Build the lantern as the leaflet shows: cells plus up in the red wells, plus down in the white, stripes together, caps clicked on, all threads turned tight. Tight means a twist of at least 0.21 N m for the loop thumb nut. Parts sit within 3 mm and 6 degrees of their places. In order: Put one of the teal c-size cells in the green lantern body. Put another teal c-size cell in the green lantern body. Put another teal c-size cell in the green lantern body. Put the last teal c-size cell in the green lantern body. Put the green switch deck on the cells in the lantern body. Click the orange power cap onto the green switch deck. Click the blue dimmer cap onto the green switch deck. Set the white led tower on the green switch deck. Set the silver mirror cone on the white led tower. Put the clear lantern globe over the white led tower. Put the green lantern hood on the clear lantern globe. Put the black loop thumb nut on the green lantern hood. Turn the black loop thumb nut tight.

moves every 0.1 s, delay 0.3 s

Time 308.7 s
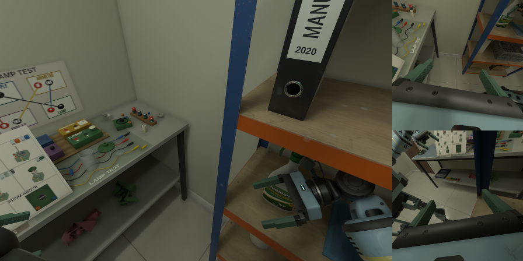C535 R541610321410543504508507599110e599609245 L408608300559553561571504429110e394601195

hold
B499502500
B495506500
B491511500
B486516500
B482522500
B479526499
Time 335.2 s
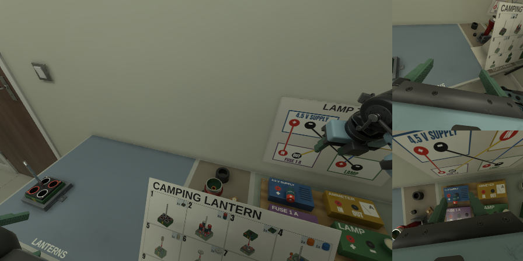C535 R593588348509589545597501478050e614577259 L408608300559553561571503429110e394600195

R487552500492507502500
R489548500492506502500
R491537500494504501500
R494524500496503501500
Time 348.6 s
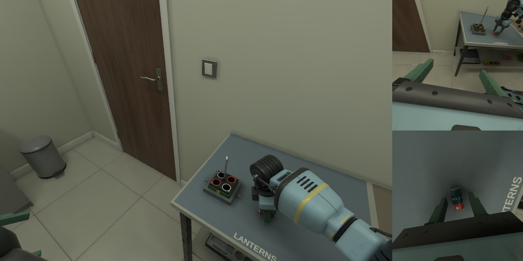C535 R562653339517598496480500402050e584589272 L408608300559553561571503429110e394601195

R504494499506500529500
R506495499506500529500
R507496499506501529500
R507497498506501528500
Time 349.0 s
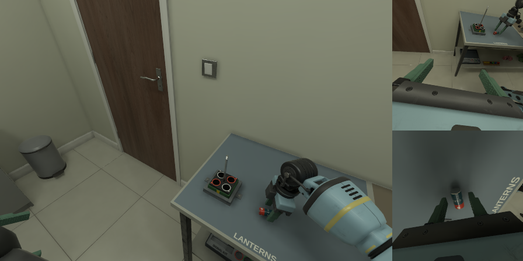C535 R564650339479598504480500402050e596592264 L408608300559553561571504429110e394601195

R507497498506500525500
R505498498505500519500
R504499499503500513500
R502499500501500507500
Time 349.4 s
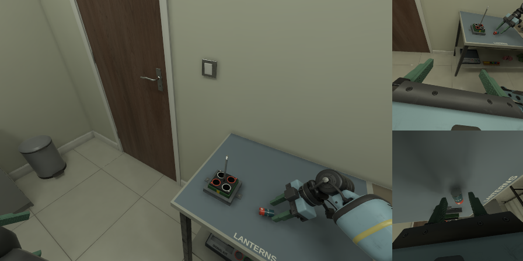C535 R567649338441580512479500402050e602597255 L408608300559553561571504429110e394601195

hold
hold
hold
R497506501
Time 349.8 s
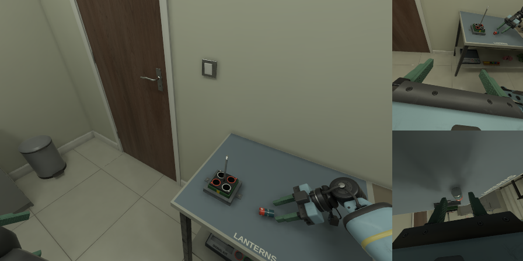C535 R568648338428568515479500402050e602599253 L408608300559553561571504429110e394601195

R494511502500500499500
R494512501
R496509501
hold
R499501500
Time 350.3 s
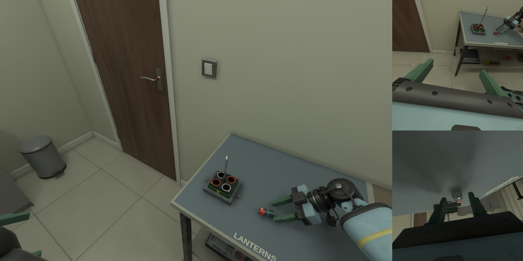C535 R567650338429568515479500402050e601600254 L408608300559553561571504429110e394601195

R500500500500500500465
hold
hold
hold
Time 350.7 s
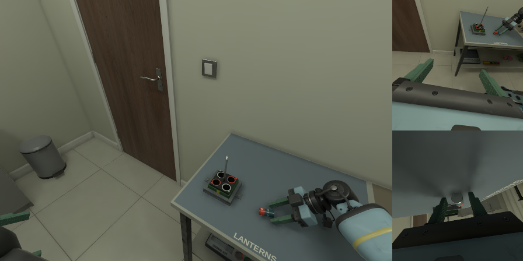C535 R566652339429569515479500402050e599600254 L408608300559553561571504429110e394601195

hold
hold
R500488500
R499476501501499499500
R495475502506493495500
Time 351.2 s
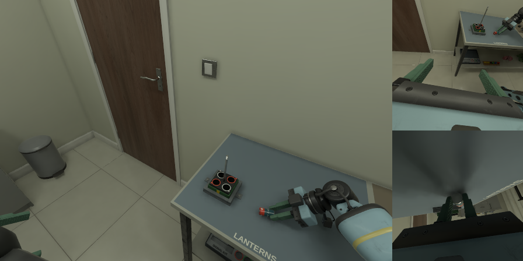C535 R566652338429569515479500402024e599600254 L408608300559553561571504429110e394601195

R491482502511486492500
R488488503515482489500
R487492504517480488500
R487494504517480487500
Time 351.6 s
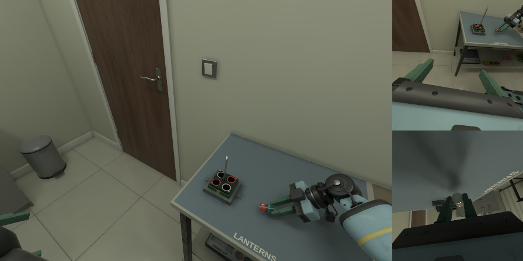C535 R565645339431570515484505401024e602599254 L408608300559553561571504429110e394601195

R487493504517480487500
R487493504518480487500
R487493505518480487500
R487493505517480487500
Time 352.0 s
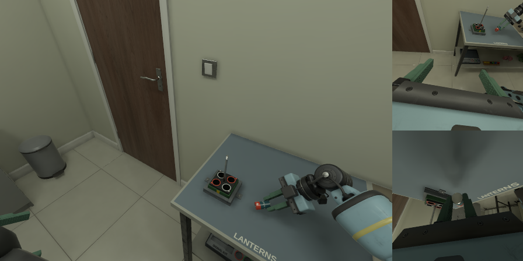C535 R559641340440579514515529405024e602597256 L408608300559553561571504429110e394601195

R487493505517480487500
R487493505517480487500e497499503
R487492506517480487500
R486492506517480487500
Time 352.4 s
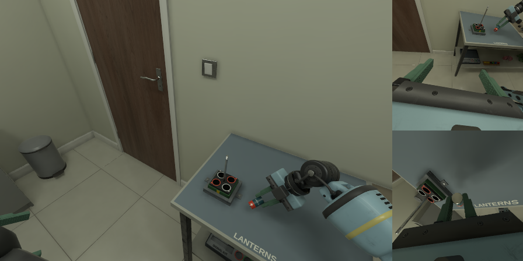C535 R553638342452585520549545426024e603595257 L408608300559553561571504429110e394601195

R486492506517480487500
R486491506517480487500
R486491506518480488500
R486491506518480488500
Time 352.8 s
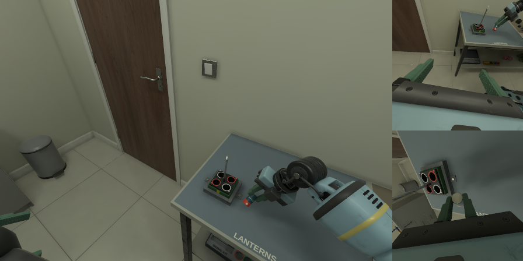C535 R548635345462587530577548458024e602594259 L408608301559553561571504429110e394601195

R486492505517480487500
R485491506517480487500
R485491506517480487500
R486491506517481487500
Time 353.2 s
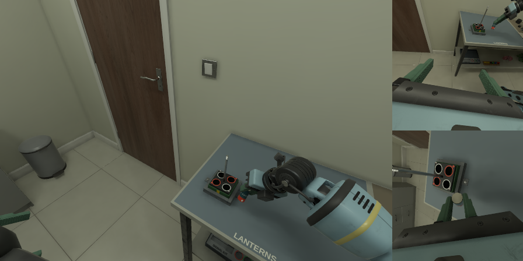C535 R541631347468584543593537497024e602592260 L408608301559553561571504429110e394601195

R487491505515482489500
R490493503511486492500
R493496502508491494500
R496498501504496497500
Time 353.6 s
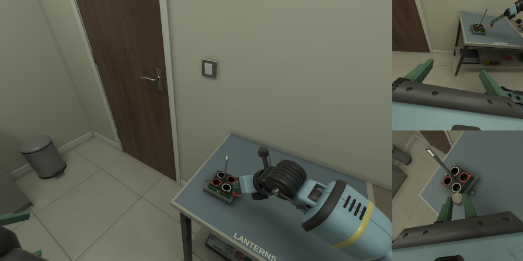C535 R535627350470578555594514532024e602591261 L408608301559553561571504429110e394601195

R499499501
R500500500500500500500
R500500500
R500500501
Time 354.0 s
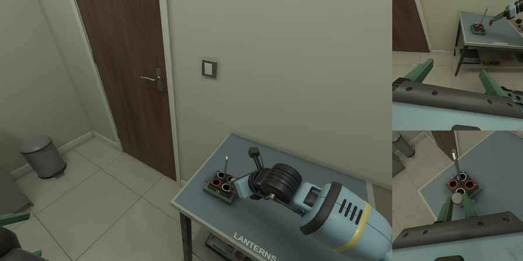C535 R531625351468573560588500547024e602590262 L408608301559553561571504429110e394601195

R497501508
R494503516
R493507520
R493511519501500500500
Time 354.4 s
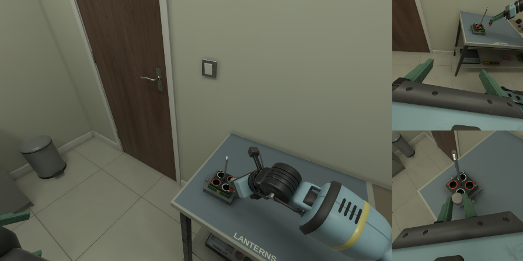C535 R531625351468573560588500547024e602590262 L408608301559553561571504429110e394601195

R495513511
R499513503
R501508500
hold
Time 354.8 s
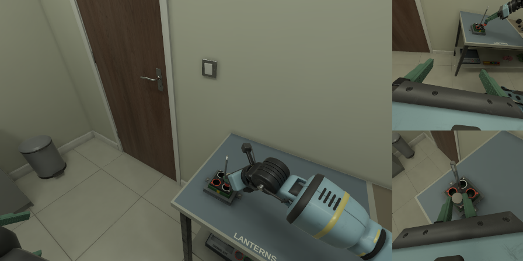C535 R528629359468573560588500547024e596589266 L408608301559553561571503429110e394601195

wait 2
R500502500
R500504501
R499506501499499500500
R499506500
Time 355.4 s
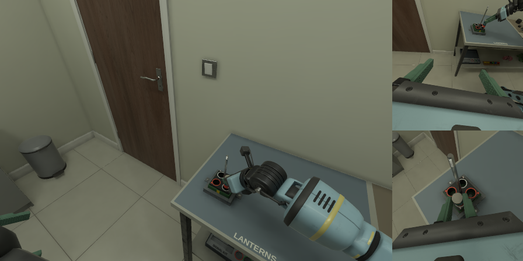C535 R528632360468573560588500547024e594591266 L408608301559553561571504429110e394601195

R500505500
R500505500
hold
hold
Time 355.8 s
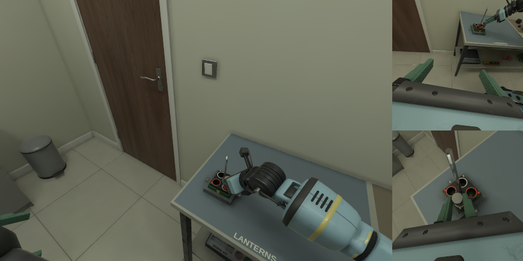C535 R528634360468573560588500548024e593591266 L408608301559553561571504429110e394601195

R500503499
R500508500
R500514500
R500514500
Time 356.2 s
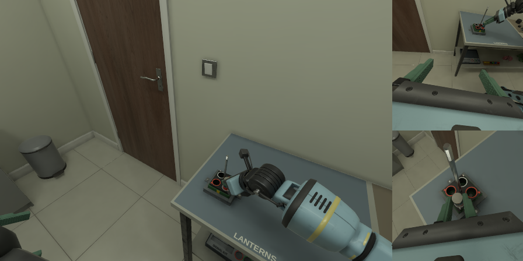C535 R528635360468573560588500548024e593592266 L408608301559553561571504429110e394601195

R500510499500500500510
R500505499500500500508
hold
hold
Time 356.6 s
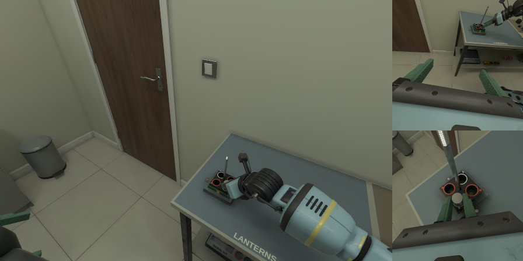C535 R528640360468574560588500548024e592594265 L408608301559553561571504429110e394601195

hold
hold
R503487496
R507474491500501500500
R520467484500504501500e529489490
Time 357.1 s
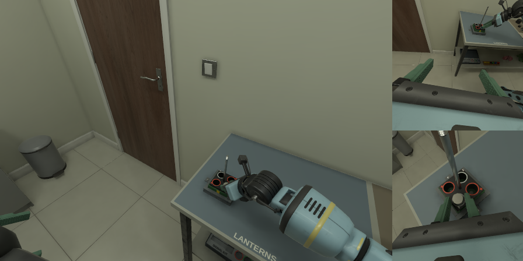C535 R528641360468573560588500548032e591594265 L408608301559553561571504429110e394601195

R534466477499506501500
R545466477499509500500
R550467479499511500500
R552467481499512500500
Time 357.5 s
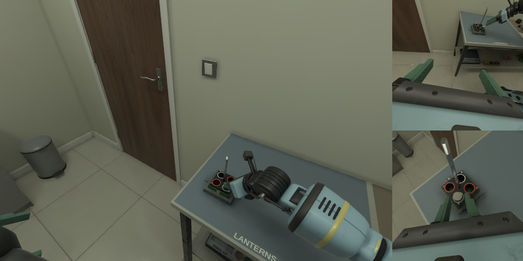C535 R532632356469573561589500545032e599592263 L408608300559553561571503429110e394601195

R552467481499513500500
R553467481498513500500
R553468481498513500500e529478476
R553468481499512500500
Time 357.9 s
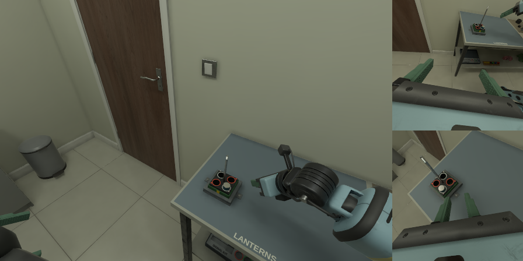C535 R553617346478574564595501531032e615586252 L408608300559553561571504429110e394601195

R553467481499512500500
R552467481499513501500
R552468480499513500500
R551468480498512500500
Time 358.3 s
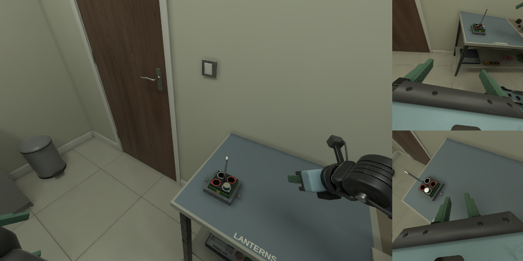C535 R576603337491575565599501512032e627577241 L408608300559553561571503429110e394601195

R547470482498511500500
R536477487499509500500
R524486491500506500500
R512493496
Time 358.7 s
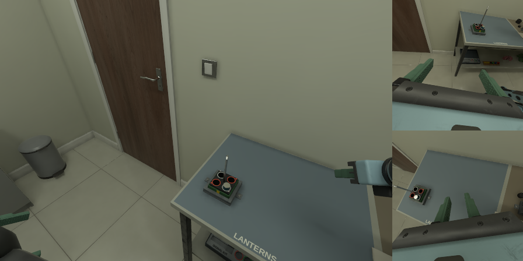C535 R599589329503576565600502493032e635569229 L408608300559553561571504429110e394601195

hold
R500500500
R500500500
hold
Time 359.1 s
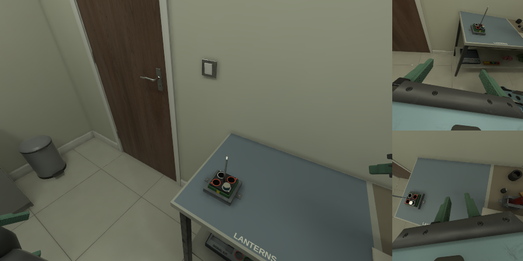C535 R610582325509577564599502484032e638564224 L408608300559553561571504429110e394601195

B500499500
B501497499
B502494498
B502491498
B502489498
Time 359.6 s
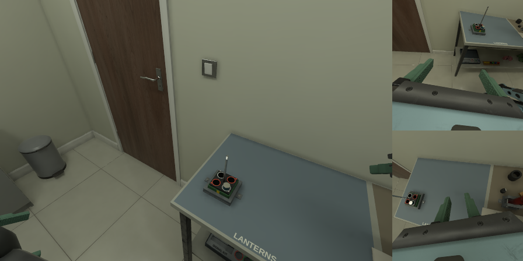C535 R610582324509577564599502484032e638564224 L408608300559553561571503429110e394601195

B503487497
B504485496
B504483495
B504481495
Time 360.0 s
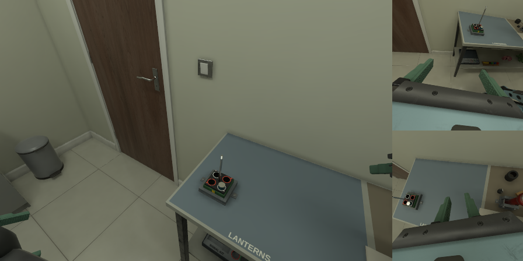C535 R610582324509577564599502484032e637564224 L408608300559553561571504429110e393601195

B505478494
B506476494
B506474494
B506473493
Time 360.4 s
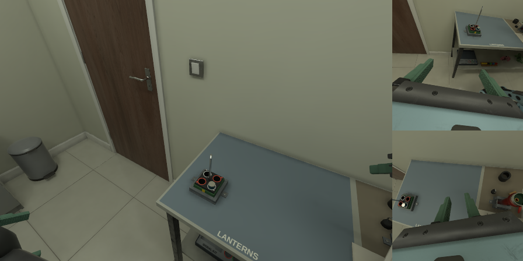C535 R610582324509577564599502484032e637564224 L408608300559553561571503429110e393600194

B506471492
B507470492
B508468492
B508467492
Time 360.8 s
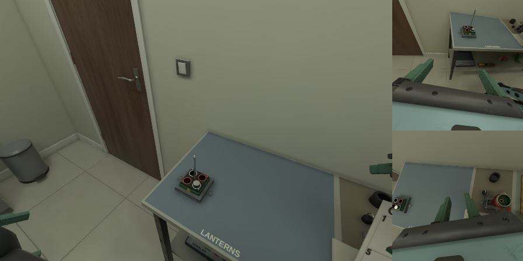C535 R610582324509577564599502484032e636564224 L408608300559553561571503429110e392601194

B508465491
B508464491
B508463491
B508462490
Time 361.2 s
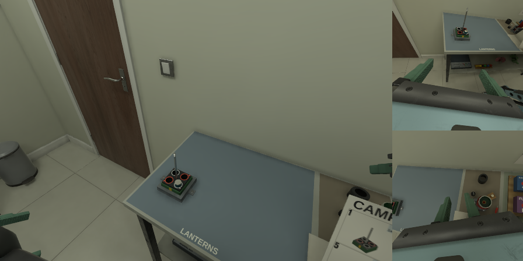C535 R610582324509577564599502484032e636564224 L408608300559553561571503429110e392600194

B509462490
B509461490
B509460490
B509460490
